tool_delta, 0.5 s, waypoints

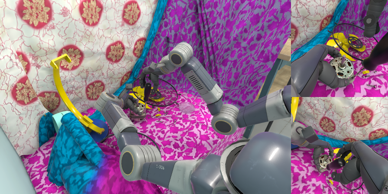R 4 483 724, -15 99 0, -63 -10 77, 47, tips 15 16 124, 24 77 126, 6 78 125, -10 40 66, -21 39 60. L -52 614 754, 62 76 18, 27 0 -96, 68, tips 15 -6 125, 23 -88 126, 6 -89 126, -11 -43 56, -22 -42 51. Camera 675, -1 59 81, 100 2 0

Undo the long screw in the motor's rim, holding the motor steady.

R501501500500500549499t499500500i500500500m500500500r500500500l499500500 L501501500500500500485t503457491i499521498m500523495r501500501l501501501
